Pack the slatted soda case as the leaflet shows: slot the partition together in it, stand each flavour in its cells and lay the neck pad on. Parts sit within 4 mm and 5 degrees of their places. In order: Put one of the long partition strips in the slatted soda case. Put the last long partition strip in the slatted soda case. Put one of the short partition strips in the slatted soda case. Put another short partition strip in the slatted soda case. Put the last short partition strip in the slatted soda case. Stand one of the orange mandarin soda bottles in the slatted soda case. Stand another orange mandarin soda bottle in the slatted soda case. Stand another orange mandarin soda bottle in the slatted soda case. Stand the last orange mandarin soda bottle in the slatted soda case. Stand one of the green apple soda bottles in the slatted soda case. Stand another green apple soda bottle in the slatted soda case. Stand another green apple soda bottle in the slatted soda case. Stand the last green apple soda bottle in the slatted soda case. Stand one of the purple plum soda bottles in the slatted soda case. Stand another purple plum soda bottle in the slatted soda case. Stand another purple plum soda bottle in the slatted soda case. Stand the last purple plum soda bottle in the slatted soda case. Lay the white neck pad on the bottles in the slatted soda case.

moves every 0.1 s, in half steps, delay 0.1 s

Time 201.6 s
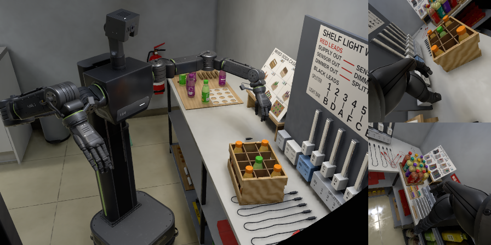C532 R446639430500600500578500438081t513490603i518589604m503590605r489590602l476588586e370626477 L593700599500600501463499593050t512492605i520430606m505429605r492466555l482468550e525652671

B470525577
B469526580
B468527583
B467527585
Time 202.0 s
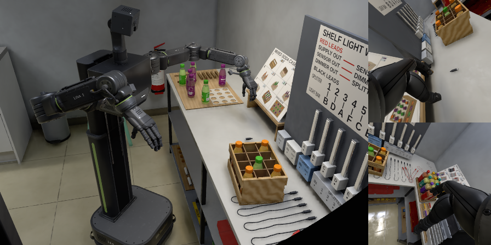C532 R478639458500600500590500457081t513490603i518589604m503590605r489590602l476588586e394626485 L583700655500600501443499582050t512492605i520430606m505429605r492466555l482468550e500652711

B467527586
L497498500 B467527585
B468527583
B469526581
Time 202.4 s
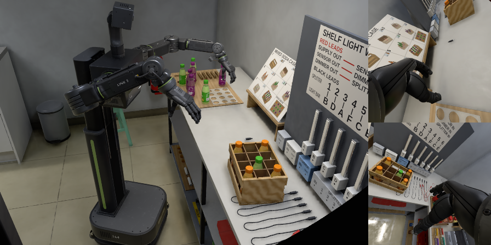C532 R505639495500600500598500480081t513490603i518589604m503590605r489590602l476588586e417626501 L559700712499600501424499565050t512492605i520430606m505429605r492466555l482468550e465652745

B470525578
B471524574
B474523568
B476521563
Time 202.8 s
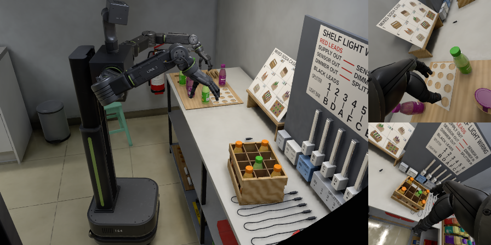C532 R521639533500600500600500503081t513490603i518589604m503590605r489590602l476588586e433626518 L525700757499600500412499547050t512492605i520430606m505429605r492466555l482468550e427653767

B479518556
B482516549
B485514540
B488511532
